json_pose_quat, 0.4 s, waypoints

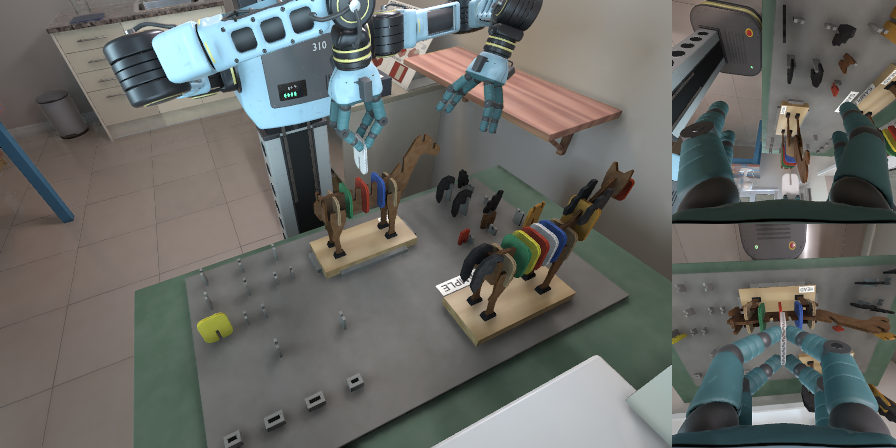R 408 -3 1099, 0 7 -100, 4 100 6, 0, tips 19 -8 129, 19 7 131, -19 6 130, -19 -8 130. L 341 305 1035, 6 -42 -91, 99 14 0, 112, tips 19 66 131, 19 -66 131, -19 -66 131, -19 66 131. Base. Camera 922 -252 1419, -69 25 -68, 40 91 -7
{"right": {"position": [0.408, -0.003, 1.099], "rotation": [0.003, -0.019, -0.999, -0.033], "gripper": 0.000, "thumb": [0.019, -0.008, 0.129], "index": [0.019, 0.007, 0.131], "middle": [-0.019, 0.006, 0.130], "ring": [-0.019, -0.008, 0.130]}, "left": {"position": [0.341, 0.305, 1.035], "rotation": [0.163, 0.640, 0.738, -0.141], "gripper": 0.112, "thumb": [0.019, 0.066, 0.131], "index": [0.019, -0.066, 0.131], "middle": [-0.019, -0.066, 0.131], "ring": [-0.019, 0.066, 0.131]}, "base": [0.000, 0.000, 0.000]}

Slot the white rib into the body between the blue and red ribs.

{"right": {"position": [0.412, 0.011, 1.071], "rotation": [0.001, 0.007, -0.999, -0.039], "thumb": [0.019, 0.020, 0.111], "index": [0.019, -0.034, 0.093], "middle": [-0.019, -0.034, 0.094], "ring": [-0.019, 0.032, 0.094]}, "left": {"position": [0.341, 0.304, 1.035]}}
